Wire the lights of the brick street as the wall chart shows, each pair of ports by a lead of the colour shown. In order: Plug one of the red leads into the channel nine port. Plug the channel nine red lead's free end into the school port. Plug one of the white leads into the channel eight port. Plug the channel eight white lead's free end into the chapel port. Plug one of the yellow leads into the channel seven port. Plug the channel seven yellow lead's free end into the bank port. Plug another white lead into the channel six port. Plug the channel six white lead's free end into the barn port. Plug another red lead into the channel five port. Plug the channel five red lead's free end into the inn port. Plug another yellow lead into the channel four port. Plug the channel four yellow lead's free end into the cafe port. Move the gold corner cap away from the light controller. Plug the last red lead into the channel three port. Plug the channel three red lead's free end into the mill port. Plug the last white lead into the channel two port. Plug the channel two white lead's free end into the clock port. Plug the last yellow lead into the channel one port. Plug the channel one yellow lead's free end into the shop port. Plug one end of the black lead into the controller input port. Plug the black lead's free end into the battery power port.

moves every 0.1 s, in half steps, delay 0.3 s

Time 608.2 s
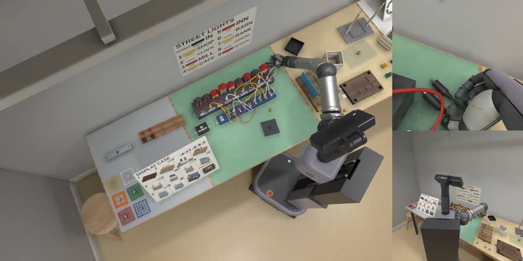C574 R580924479455589491481500598006t515526590i515551591m506536562r492533556e627832415

Rt499501500i500495500
Rt499498500i500495500
Ri501496499
Ri501496499
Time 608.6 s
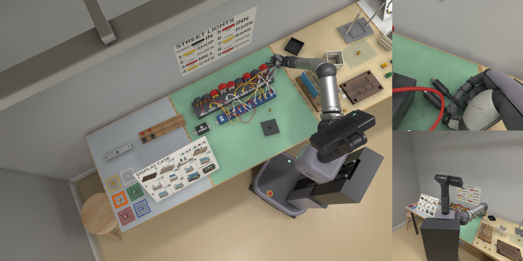C574 R580924479455589491481500598001t515527590i516546592m506536562r492533556e627831415

Rt500505499i501496498m500500499
Rt501514494i502490492m500500498r500500498
Rt502521489i503484486m500500497
Rt502521488i504483485m500500497r500500497
